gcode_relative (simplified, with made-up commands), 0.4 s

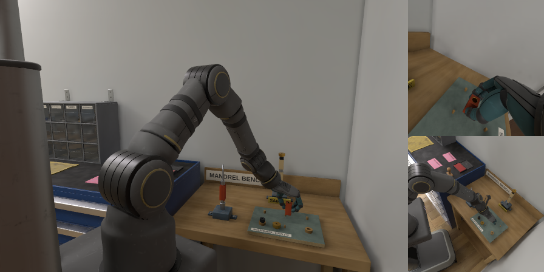R 576 -130 842, 35 6 -94, 17 -98 0, 15, tips 13 25 104, 20 52 105, 5 53 105. Base. Camera -221 -335 1217, 81 56 -17, 56 -83 0

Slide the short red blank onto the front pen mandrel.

G91 G1 X-34.5 Y60.7 Z54.9 A-0.1 B-0.2 C2.0 S0.3
